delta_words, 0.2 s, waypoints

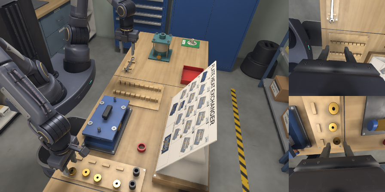R -244 696 368, 0 100 0, -24 0 -97, 42. L -69 553 953, 0 100 0, 97 0 -24, 50. Base. Camera 756, 3 67 74, 100 -4 0

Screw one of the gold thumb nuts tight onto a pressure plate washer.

R down 2 L right 0 B500500500
